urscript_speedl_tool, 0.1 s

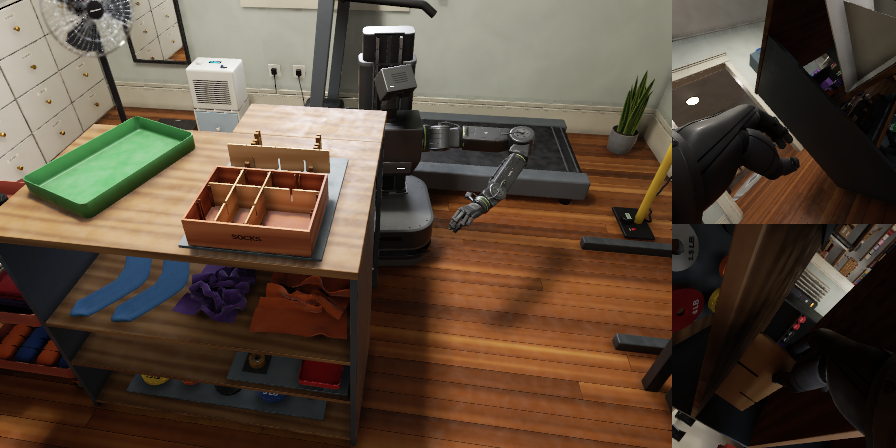R -457 1245 1245, -99 14 6, -6 -1 -100, 0, tips 14 35 104, 22 46 105, 4 45 106, -8 35 48, -18 35 43. L 389 1087 1261, -53 71 -46, 53 70 47, 20, tips 13 -23 104, 19 -55 106, 6 -55 105, -8 -34 55, -18 -33 50. Base. Camera 1320, -1 64 77, 100 2 0

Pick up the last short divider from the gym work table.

speedl(in_tool([0.023, -0.074, -0.177, -0.30, 0.02, -0.05]), a=5) # right
rq_move(255) # right
set_thumb([0.000, 0.000, 0.000]) # right
set_index([0.000, 0.000, 0.000]) # right
set_middle([0.000, 0.000, 0.000]) # right
set_ring([0.000, 0.000, 0.000]) # right
set_little([0.000, 0.000, 0.000]) # right
speedl(in_tool([0.000, 0.000, 0.000, 0.00, 0.00, 0.00]), a=5) # left
rq_move(192) # left
set_thumb([0.000, 0.000, 0.000]) # left
set_index([0.000, 0.000, 0.000]) # left
set_middle([0.000, 0.000, 0.000]) # left
set_ring([0.000, 0.000, 0.000]) # left
set_little([0.000, 0.000, 0.000]) # left
set_base([0.000, 0.000, 0.00])
